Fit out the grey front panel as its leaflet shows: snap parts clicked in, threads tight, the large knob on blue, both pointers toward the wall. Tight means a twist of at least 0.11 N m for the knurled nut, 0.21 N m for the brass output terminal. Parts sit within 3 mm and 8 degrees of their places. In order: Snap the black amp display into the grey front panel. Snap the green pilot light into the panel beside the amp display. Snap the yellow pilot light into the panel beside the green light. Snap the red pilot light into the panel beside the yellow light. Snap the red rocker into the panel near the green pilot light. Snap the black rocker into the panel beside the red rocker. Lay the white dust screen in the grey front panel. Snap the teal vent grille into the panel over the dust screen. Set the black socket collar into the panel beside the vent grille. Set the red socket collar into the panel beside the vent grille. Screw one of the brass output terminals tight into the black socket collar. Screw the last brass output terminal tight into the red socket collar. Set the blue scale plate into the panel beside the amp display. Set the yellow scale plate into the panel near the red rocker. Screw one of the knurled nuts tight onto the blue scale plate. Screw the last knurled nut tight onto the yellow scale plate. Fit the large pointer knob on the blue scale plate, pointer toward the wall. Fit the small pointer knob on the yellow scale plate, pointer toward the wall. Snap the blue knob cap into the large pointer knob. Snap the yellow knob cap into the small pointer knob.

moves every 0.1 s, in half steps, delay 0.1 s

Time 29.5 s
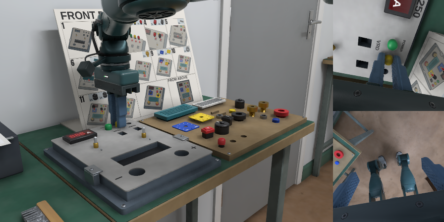C517 R629503460500600500599500514110e701456447 L468563422500600499432501574014e491489354

hold
hold
hold
L500494500500502500510
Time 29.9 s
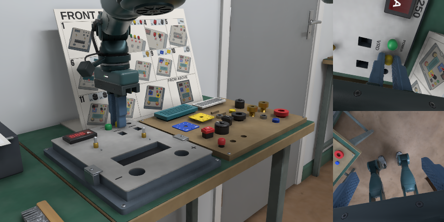C517 R628502460501600500599500514110e701456446 L468563422500600499432501574014e491488354

hold
L502498500500500500500
hold
hold
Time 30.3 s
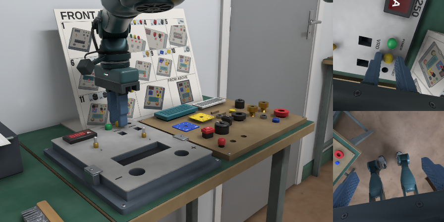C517 R628502460500600500599500514110e701456447 L468562422500600499433501574024e491488354

hold
L504478498500500500504
L514456495
L543450487
L572462474e522382494
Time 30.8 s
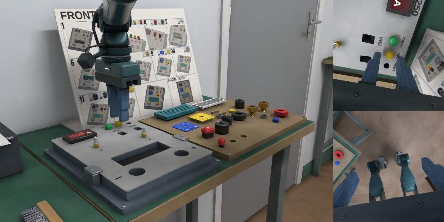C517 R628502460500600500599500514110e701456447 L470556421500600499433500574028e492472354

L588476465e527400484
L595490463e525428484
L600500464e521446486
L602506466e519458493
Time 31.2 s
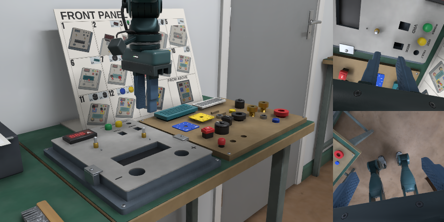C517 R628502460500600500599500514110e701456447 L490552414500600499433500574028e497454351

L602512466500500498500e516468499
L598516467
L592522469
L586526471
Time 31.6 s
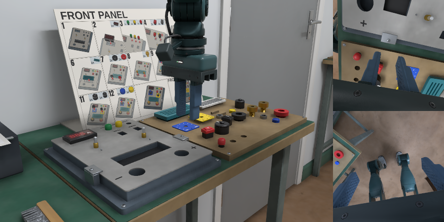C517 R628502460500600500599500514110e701456447 L512554407500600500433500574028e500449352

L563526479
L537526487
L518516495
hold
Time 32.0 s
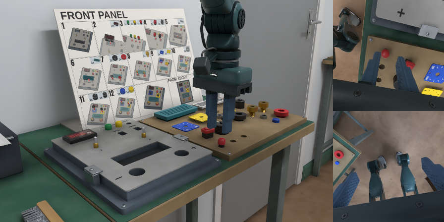C517 R628502460500600500599500514110e701456447 L523560402500600499433501574028e498452355

hold
hold
L500512500
L500522500
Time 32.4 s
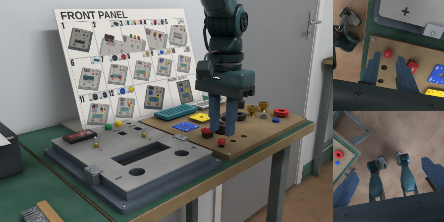C517 R628502460500600500599500514110e701456447 L524561402500600500433501574028e497454355

L500524498
L500520500
L500514500
hold
